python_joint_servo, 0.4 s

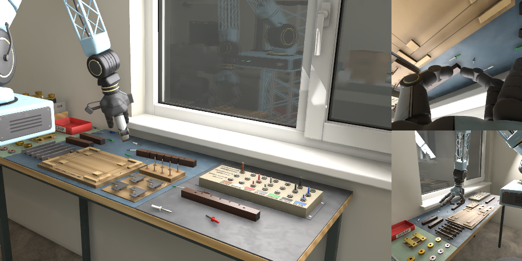R joints -30 38 -25 133 -81 -8 41, 583 38 76, 24 -8 -97, 61 79 9, 14, tips 0 -20 158, 30 125 157, 0 17 161, -30 125 157. Torso joints 513. Camera -450 -945 509, 80 53 -27, 55 -83 2
arm.servo_j([-0.519, 0.666, -0.437, 2.320, -1.405, -0.140, 0.716])
arm.gripper.move(0.014)
arm.move_thumb(0.000, -0.020, 0.158)
arm.move_index(0.030, 0.125, 0.157)
arm.move_middle(0.000, 0.017, 0.161)
arm.move_ring(-0.030, 0.125, 0.157)
torso.move(0.513)

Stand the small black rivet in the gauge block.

arm.servo_j([-0.545, 0.702, -0.443, 2.261, -1.713, -0.143, 0.980])
